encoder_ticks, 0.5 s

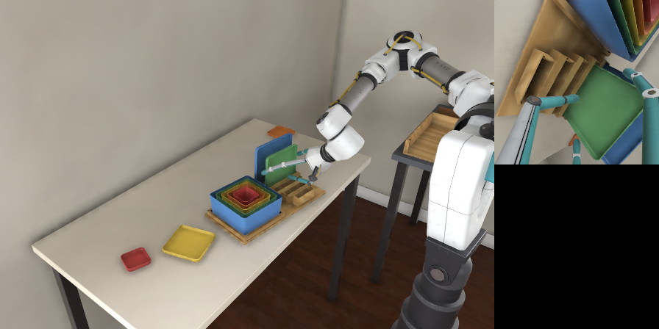R joints 105 28 -120 122 -138 74 -71, 562 -71 70, 69 -3 -73, 73 -1 69, 123, tips 0 -2 198, 88 51 197, -88 51 198. Torso joints 351. Base. Camera -164 867 844, 60 -60 -53, -71 -71 1
3242,2369,687,3431,474,2888,1244,123,0,-2,198,88,51,197,-88,51,198,351,0,0,2048

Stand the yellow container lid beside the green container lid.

3253,2369,695,3463,483,2912,1258,123,0,-1,197,88,50,198,-87,50,198,351,0,0,2048
